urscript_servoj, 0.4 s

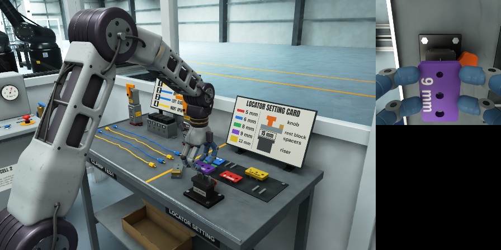R joints -8 26 101 0 54 6, 828 73 119, 0 0 -100, 100 2 0, 39, tips 19 -26 132, 18 29 131, -18 28 131, -18 -26 131. Torso joints 398. Base. Camera 195 -536 588, 65 68 -34, 71 -70 -3
servoj([-0.1338, 0.4508, 1.7561, 0.0010, 0.9360, 0.1083])
rq_move(176)
set_thumb([0.019, -0.026, 0.132])
set_index([0.018, 0.029, 0.131])
set_middle([-0.018, 0.028, 0.131])
set_ring([-0.018, -0.026, 0.131])
set_torso([0.398])
set_base([0.000, 0.000, 0.0000])

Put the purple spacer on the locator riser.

servoj([-0.1330, 0.4722, 1.7683, 0.0008, 0.9022, 0.1157])
rq_move(206)
set_thumb([0.019, -0.011, 0.125])
set_index([0.018, 0.010, 0.123])
set_middle([-0.018, 0.009, 0.123])
set_ring([-0.018, -0.011, 0.124])
